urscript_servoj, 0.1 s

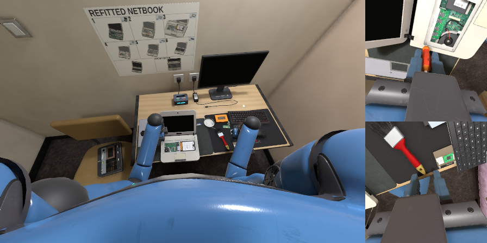R joints 29 -4 114 0 -110 -18, 361 -368 855, 0 0 -100, -18 -98 -1, 30. L joints -18 1 109 0 -110 -67, 416 104 856, 0 0 -100, -100 -7 0, 20. Torso joints 705. Base. Head -5 60. Camera 95 -6 1614, 50 -4 -87, -8 -100 0
servoj([0.4985, -0.0783, 1.9973, 0.0052, -1.9197, -0.3132]) # right
rq_move(174) # right
servoj([-0.3181, 0.0179, 1.8966, 0.0032, -1.9163, -1.1772]) # left
rq_move(201) # left
set_torso([0.705])
set_base([0.000, 0.000, 0.0000])
set_head([-0.0809, 1.0515])

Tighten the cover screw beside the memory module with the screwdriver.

servoj([0.4969, -0.0764, 1.9958, 0.0047, -1.9207, -0.3118]) # right
servoj([-0.3186, 0.0164, 1.8858, 0.0022, -1.9052, -1.6568]) # left
rq_move(255) # left
set_base([0.000, 0.000, 0.0002])
